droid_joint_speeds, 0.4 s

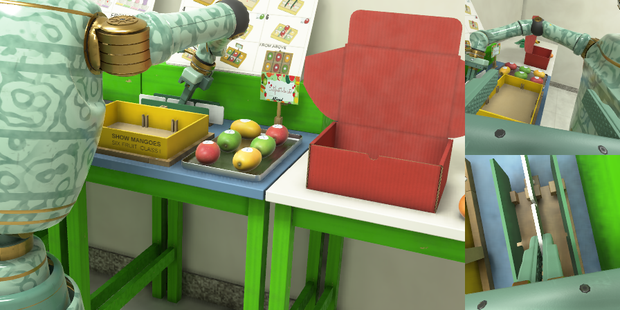R joints 113 30 -123 66 -61 62 -82, 647 -172 832, 6 44 -90, 99 -14 0, 4. L joints 31 42 22 134 -76 93 -53, 345 195 1117, 2 -100 -7, -100 -2 0, 110. Torso joints 215. Base. Camera -1081 -784 1334, 91 24 -34, 27 -96 4

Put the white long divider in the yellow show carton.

[0.02, 0.01, 0.00, 0.01, 0.00, 0.01, 0.00, 1.00, 0.00, 0.00, 0.00, 0.00, 0.00, 0.00, 0.00, 0.00, 0.000, 0.000, 0.000, 0.000]
